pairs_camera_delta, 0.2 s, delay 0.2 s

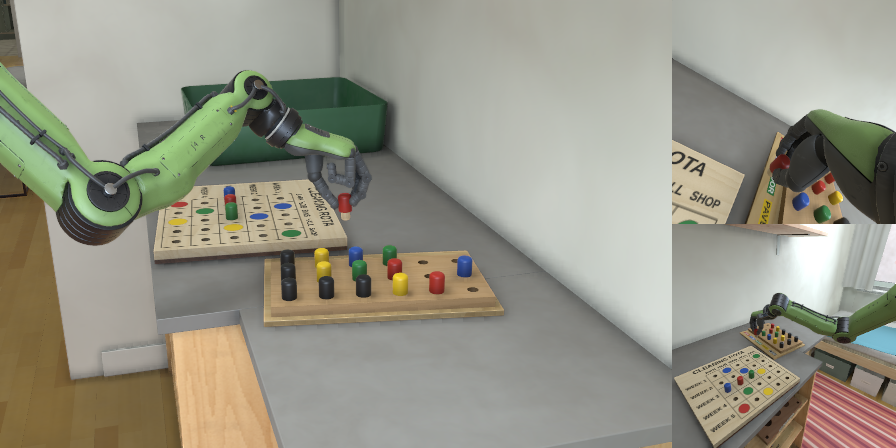R 11 -40 1239, 24 91 35, 97 -24 -2, 15, tips 15 32 124, 23 63 125, 6 62 125, -10 42 56. Base. Camera 1299, -1 -94 -35

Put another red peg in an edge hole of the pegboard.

position x=-72 y=-19 z=+71 rotation rx=-0.2 ry=-14.9 rz=-5.7 grip=-15 thumb thumb_x=+1 thumb_y=+9 thumb_z=-3 index index_x=-1 index_y=-4 index_z=-1 middle middle_x=+0 middle_y=-4 middle_z=-2 ring ring_x=+0 ring_y=+0 ring_z=+0 | base forward=+0 left=+0 turn_left=+0.0
